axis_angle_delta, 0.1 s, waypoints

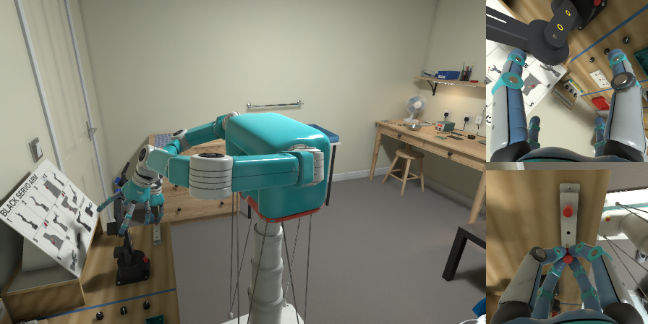R 434 -247 884, 9 9 -99, -63 78 2, 8, tips 0 -11 124, 13 0 123, 0 10 124, -9 0 123. L 542 50 1105, 50 -12 -86, -86 7 -51, 126, tips 0 73 123, 73 0 123, 0 -72 124, -73 0 123. Base. Camera 504 897 1595, -37 -85 -38, -92 39 0

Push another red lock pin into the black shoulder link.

right position: -0.9 2.3 2.9; rotation: -0.11 -0.99 0.00 12.3; gripper: 0.0; thumb: 0.0 1.5 -0.9; index: -2.0 0.0 -1.2; middle: 0.0 -2.3 -1.4; ring: 1.9 0.0 -1.2
left position: 2.6 -2.2 1.5; rotation: 0.57 -0.82 0.02 0.6; thumb: 0.0 0.0 0.0; index: 0.0 0.0 0.0; middle: 0.0 0.0 0.0
